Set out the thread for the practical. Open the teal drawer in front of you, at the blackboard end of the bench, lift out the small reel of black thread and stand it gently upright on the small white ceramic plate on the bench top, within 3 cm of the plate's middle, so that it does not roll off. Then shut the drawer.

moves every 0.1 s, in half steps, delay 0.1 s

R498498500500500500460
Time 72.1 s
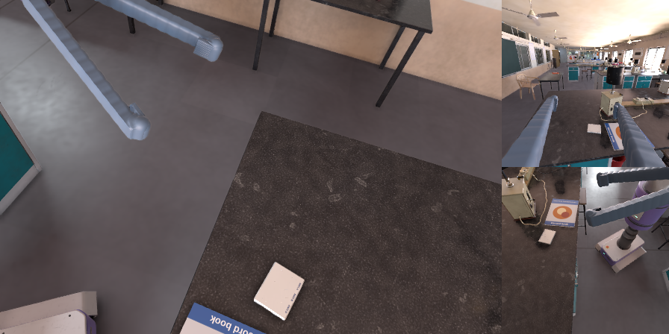C553 R482597359585535461455509411190e355489329

R498516502500500502460
R500544506502498506460
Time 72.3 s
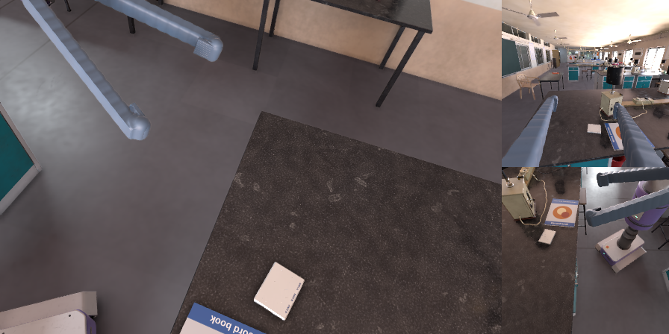C553 R482598360585535461455509411185e355489329

R501574512503496512468
R501594514503494516500
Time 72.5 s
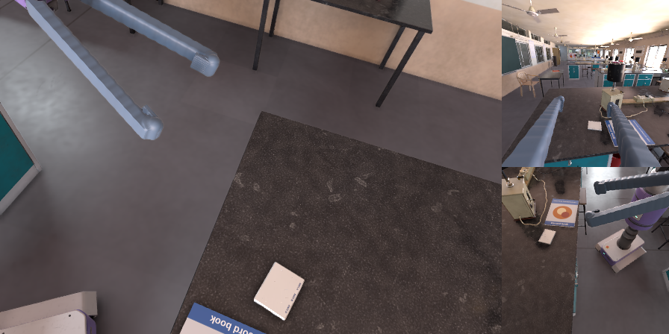C553 R482604361585537462456509411144e356490331

R501606516505494516500
R501610516505494518500
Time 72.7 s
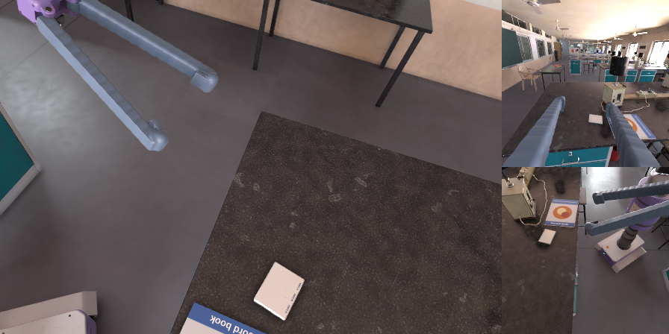C553 R483615362583542464457507410142e359492334

R499610516505494518500
R499608518505494518500
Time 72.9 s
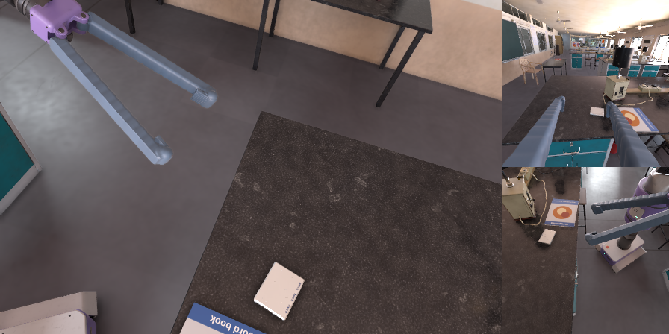C553 R483628364581547466458506409142e362494338

R499608518505494520500
R499608516505494520500
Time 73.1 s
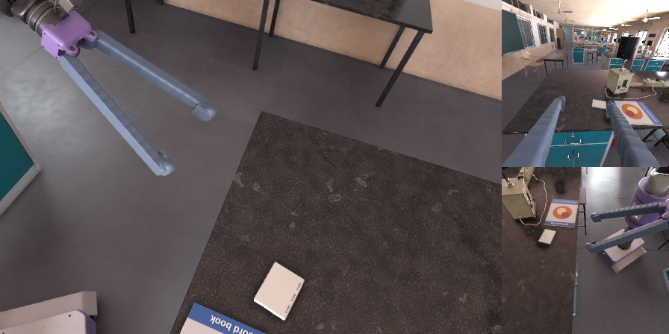C553 R483640366579552468460504409142e366497342

R499608514507494520500
R499608518507492518500
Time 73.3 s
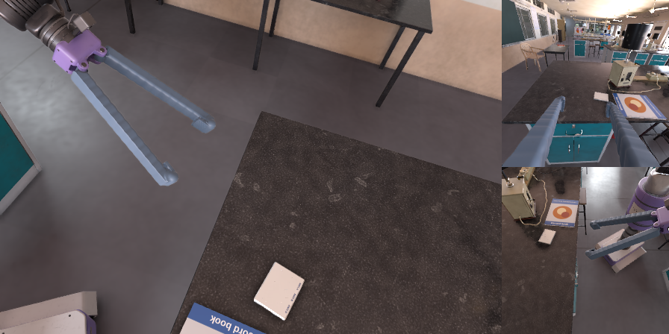C553 R483652368576558470461503408142e370501346

R499608516505492518500
R499608516505494520500
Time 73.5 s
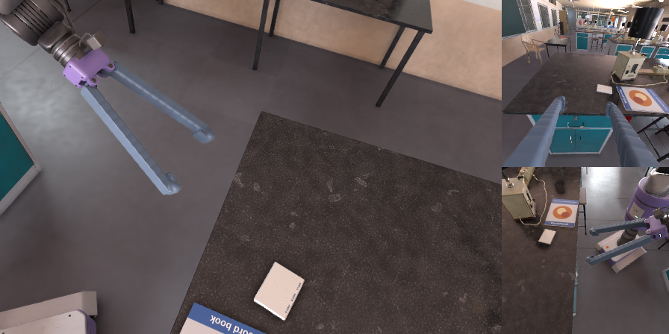C553 R483664370573563473463502407142e374504350

R499608516507494520500
R499608516507494518500
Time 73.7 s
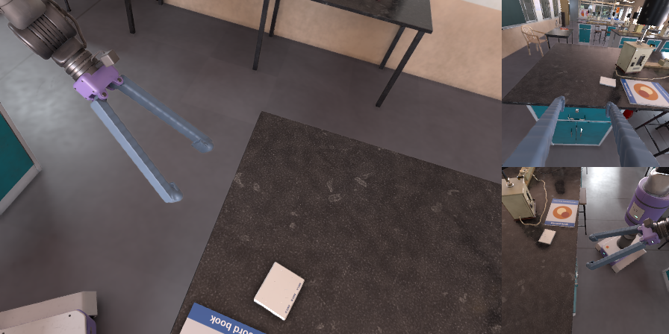C553 R483676372569568475465501406142e379509354

R497608516507492518500
R497608516505492518500
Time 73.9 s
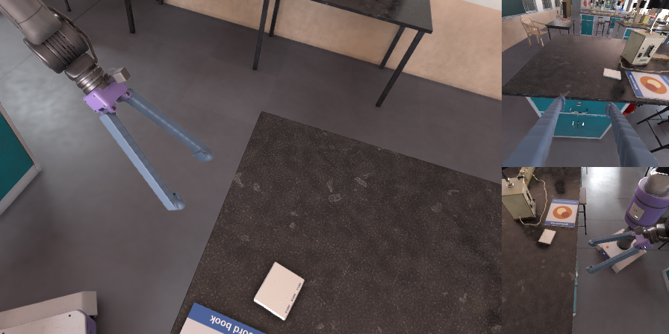C553 R483689373565572477466501406142e384514357

R499608514505494518500
R499608518507494518500
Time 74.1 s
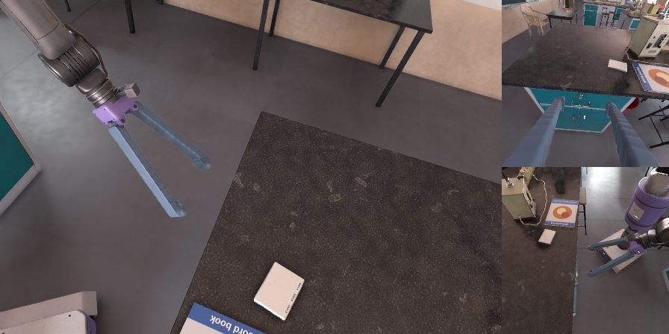C553 R483701375561577479469500405142e390520360

R499594516507494516500
R497576510507494514500
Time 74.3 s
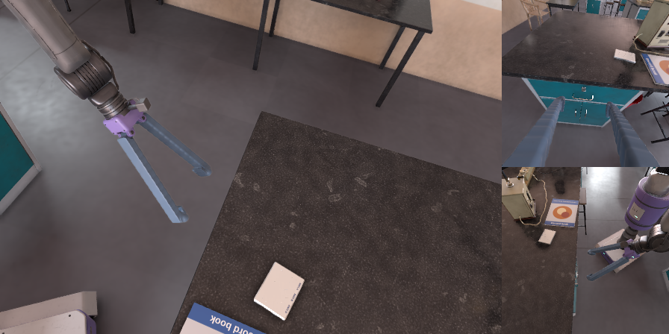C553 R483713377556581482470499405142e396526363

R499546508505496510500
R498516502
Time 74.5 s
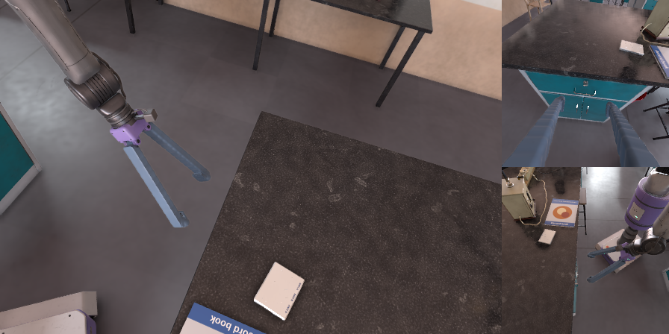C553 R483720378553583484472499404142e401531365

hold
R498494498502498500500
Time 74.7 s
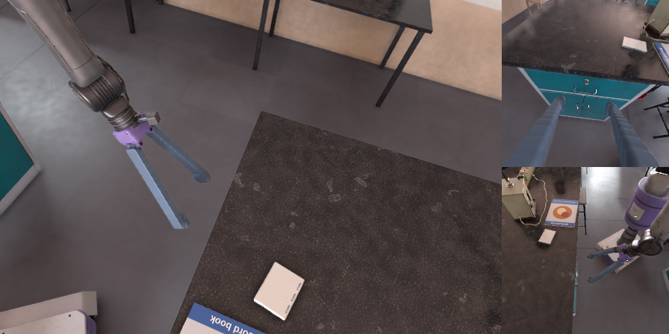C553 R483722378552584484472499404142e402532365

hold
hold
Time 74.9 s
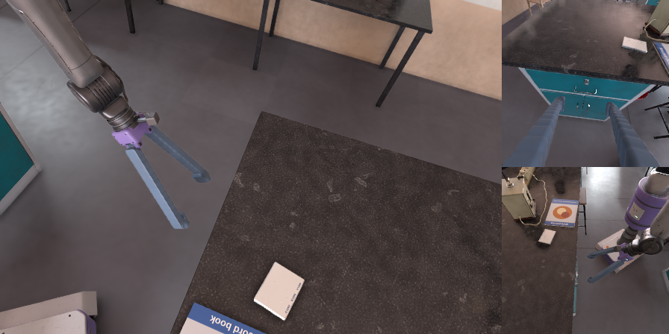C553 R483721378552584485473500404142e402532364

hold
hold
